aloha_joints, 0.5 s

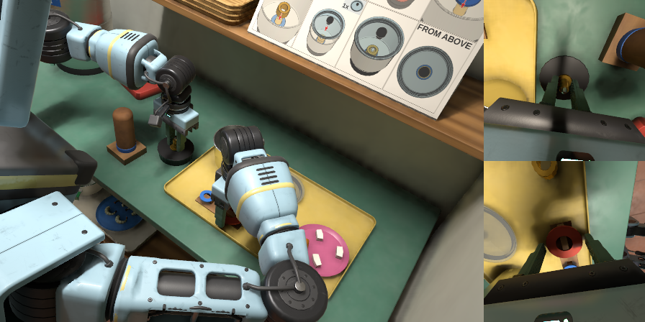R joints 114 55 -76 115 84 -96 -35, 488 -262 770, 1 0 -100, -100 -7 -1, 75. L joints 129 7 -94 80 -86 87 -107, 543 -21 781, 0 0 -100, 0 100 0, 24. Torso joints 251. Base. Camera 9 -576 1505, 59 38 -71, 63 -77 12
[2.258, 0.123, -1.637, 1.393, -1.507, 1.522, -1.876, 0.22, 1.990, 0.959, -1.334, 2.003, 1.475, -1.670, -0.612, 0.69, 0.251, 0.000, 0.000, 0.000]

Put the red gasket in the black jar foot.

[2.287, 0.126, -1.616, 1.396, -1.483, 1.551, -1.875, 0.31, 2.020, 0.936, -1.315, 1.998, 1.505, -1.707, -0.594, 0.57, 0.251, 0.000, 0.000, 0.000]
